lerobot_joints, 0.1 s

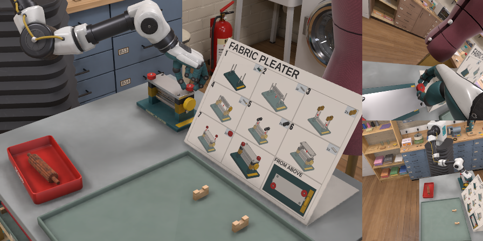R joints 20 31 90 30 -73 1, 533 -415 114, 0 1 -100, 100 -2 0, 17, tips 14 32 123, 24 64 125, 6 64 125, -10 42 56, -22 42 51. Torso joints 457. Base. Camera 433 -1702 786, 5 85 -52, 100 -6 0
{"j1.pos": 19.6, "j2.pos": 30.6, "j3.pos": 90.5, "j4.pos": 30.2, "j5.pos": -72.9, "j6.pos": 1.3, "grip.pos": 18, "thumb_x.pos": 13.5, "thumb_y.pos": 32.1, "thumb_z.pos": 123.5, "index_x.pos": 23.9, "index_y.pos": 64.0, "index_z.pos": 125.0, "middle_x.pos": 5.9, "middle_y.pos": 64.0, "middle_z.pos": 124.9, "ring_x.pos": -10.3, "ring_y.pos": 41.9, "ring_z.pos": 56.3, "little_x.pos": -21.9, "little_y.pos": 41.9, "little_z.pos": 51.0, "t1.pos": 456.9, "forward.pos": 0.0, "left.pos": 0.0, "turn_left.pos": 0.0}

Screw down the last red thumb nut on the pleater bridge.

{"j1.pos": 20.8, "j2.pos": 21.7, "j3.pos": 89.9, "j4.pos": 4.6, "j5.pos": -77.7, "j6.pos": 26.9, "grip.pos": 2, "thumb_x.pos": 16.6, "thumb_y.pos": 47.7, "thumb_z.pos": 118.4, "index_x.pos": 22.8, "index_y.pos": 56.1, "index_z.pos": 122.5, "middle_x.pos": 5.7, "middle_y.pos": 55.9, "middle_z.pos": 121.1, "ring_x.pos": -10.6, "ring_y.pos": 42.2, "ring_z.pos": 56.1, "little_x.pos": -21.3, "little_y.pos": 41.6, "little_z.pos": 51.1, "t1.pos": 456.9, "forward.pos": 0.0, "left.pos": 0.0, "turn_left.pos": 0.0}
